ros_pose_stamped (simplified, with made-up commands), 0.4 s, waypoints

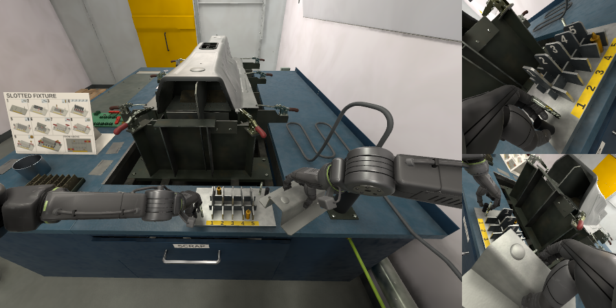R 428 -179 937, 0 0 -100, 86 50 0, 48, tips 11 9 104, 20 70 106, 5 70 105, -8 36 47, -18 35 42. L 466 124 796, 1 -1 -100, -94 35 -1, 14, tips 11 -25 104, 20 -50 105, 5 -53 105, -9 -36 47, -18 -35 43. Base. Head 0 40. Camera 139 -1 1333, 76 0 -65, 0 -100 0
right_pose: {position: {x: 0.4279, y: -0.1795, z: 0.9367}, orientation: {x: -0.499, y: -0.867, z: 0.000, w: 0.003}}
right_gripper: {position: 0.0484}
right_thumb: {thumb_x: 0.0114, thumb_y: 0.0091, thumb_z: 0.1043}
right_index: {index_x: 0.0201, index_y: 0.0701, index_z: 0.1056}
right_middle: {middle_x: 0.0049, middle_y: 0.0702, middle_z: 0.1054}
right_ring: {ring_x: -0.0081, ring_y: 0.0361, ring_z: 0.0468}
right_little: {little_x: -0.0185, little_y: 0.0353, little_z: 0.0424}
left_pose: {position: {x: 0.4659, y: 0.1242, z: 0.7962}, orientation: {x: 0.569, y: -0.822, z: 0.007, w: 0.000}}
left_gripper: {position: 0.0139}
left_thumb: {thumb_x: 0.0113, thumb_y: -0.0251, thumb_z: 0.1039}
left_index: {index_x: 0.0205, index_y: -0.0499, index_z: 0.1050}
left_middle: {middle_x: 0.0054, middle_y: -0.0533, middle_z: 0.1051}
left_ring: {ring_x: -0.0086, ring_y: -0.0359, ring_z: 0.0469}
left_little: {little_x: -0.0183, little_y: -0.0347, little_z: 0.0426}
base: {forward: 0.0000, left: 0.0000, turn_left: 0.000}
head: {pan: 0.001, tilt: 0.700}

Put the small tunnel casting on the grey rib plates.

right_pose: {position: {x: 0.4275, y: -0.1794, z: 0.9390}, orientation: {x: -0.499, y: -0.867, z: 0.000, w: 0.002}}
right_gripper: {position: 0.0338}
right_thumb: {thumb_x: 0.0155, thumb_y: 0.0541, thumb_z: 0.0873}
right_index: {index_x: 0.0181, index_y: 0.0463, index_z: 0.1013}
right_middle: {middle_x: 0.0047, middle_y: 0.0456, middle_z: 0.0977}
right_ring: {ring_x: -0.0082, ring_y: 0.0359, ring_z: 0.0467}
right_little: {little_x: -0.0181, little_y: 0.0348, little_z: 0.0429}
left_pose: {position: {x: 0.4655, y: 0.1243, z: 0.7965}, orientation: {x: 0.569, y: -0.822, z: 0.007, w: 0.000}}
left_gripper: {position: 0.0242}
left_thumb: {thumb_x: 0.0125, thumb_y: -0.0208, thumb_z: 0.1041}
left_index: {index_x: 0.0195, index_y: -0.0578, index_z: 0.1050}
left_middle: {middle_x: 0.0054, middle_y: -0.0573, middle_z: 0.1051}
left_ring: {ring_x: -0.0086, ring_y: -0.0339, ring_z: 0.0534}
left_little: {little_x: -0.0184, little_y: -0.0334, little_z: 0.0471}
base: {forward: 0.0000, left: -0.0001, turn_left: 0.000}
head: {pan: 0.003, tilt: 0.699}
